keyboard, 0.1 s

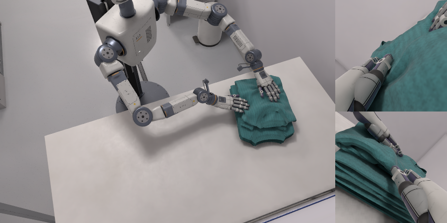R 298 1308 699, 37 93 -4, 93 -37 -6, 27, tips 55 104 74, 26 142 98, 3 150 105, -18 145 98, -40 123 85. L 490 1307 782, 16 92 -36, -39 39 83, 29, tips 57 -103 74, 27 -143 97, 5 -151 105, -16 -143 99, -40 -123 85. Base. Camera 1333, -3 89 46, 100 4 0

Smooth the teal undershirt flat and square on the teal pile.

R> s2 middle 0 1 -1 L> s2 x1 ring -1 -2 -1
